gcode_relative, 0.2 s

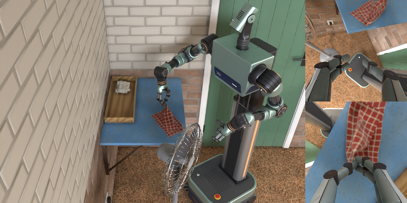R 337 -341 924, -3 15 -99, 100 9 -2, 0, tips 0 -5 145, 12 4 147, -12 4 144. L 249 103 941, 17 -54 -83, -80 -56 20, 30, tips 0 24 146, 12 -23 147, -12 -23 147. Base. Camera 1284 1107 2322, -40 -67 -63, -86 51 -1

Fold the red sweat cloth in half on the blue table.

T1 G91 G1 X-4.0 Y2.4 Z3.4 A-0.7 B0.2 C0.5 S0.0
